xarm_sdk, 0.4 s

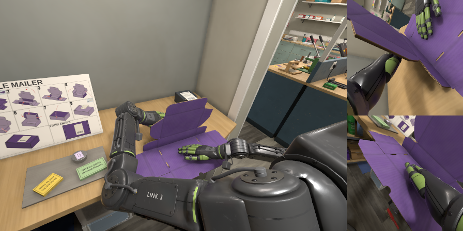R 388 59 832, 8 21 -98, 79 58 18, 30, tips 56 104 74, 26 144 97, 4 154 101, -18 145 97, -40 123 85. L 589 208 926, 40 -12 -91, 4 99 -11, 31, tips 59 -103 74, 27 -143 97, 4 -154 102, -18 -145 97, -40 -121 88. Base. Camera 8 404 1454, 73 -37 -58, -39 -91 10
right.set_servo_cartesian([387.6, 58.8, 832.0, 169.3, -6.8, 127.5])
right.set_gripper_position(266)
right.move_thumb(55.5, 103.8, 74.1)
right.move_index(26.4, 143.9, 96.7)
right.move_middle(4.3, 153.8, 101.5)
right.move_ring(-17.6, 144.9, 97.3)
right.move_little(-40.0, 122.5, 85.4)
left.set_servo_cartesian([589.4, 207.7, 925.9, -173.1, 23.8, -179.6])
left.set_gripper_position(272)
left.move_thumb(59.3, -102.7, 73.7)
left.move_index(26.7, -143.2, 96.9)
left.move_middle(4.1, -153.6, 102.1)
left.move_ring(-17.5, -144.8, 96.9)
left.move_little(-39.5, -121.2, 87.6)
base.move(0.0, 0.0, 0.0)

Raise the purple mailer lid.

right.set_servo_cartesian([379.8, 55.5, 816.3, 174.0, -7.4, 127.3])
right.set_gripper_position(135)
right.move_thumb(55.9, 103.7, 74.1)
right.move_index(26.4, 144.1, 96.5)
right.move_middle(5.6, 137.0, 116.4)
right.move_ring(-16.7, 133.5, 108.6)
right.move_little(-40.0, 122.4, 85.6)
left.set_servo_cartesian([606.1, 209.7, 909.0, -162.3, 13.8, -170.0])
left.set_gripper_position(265)
left.move_thumb(56.6, -103.6, 73.8)
left.move_index(26.5, -144.1, 96.1)
left.move_middle(4.5, -153.6, 101.8)
left.move_ring(-17.5, -145.5, 96.8)
left.move_little(-40.5, -123.3, 84.5)
base.move(-0.1, -0.1, 0.0)
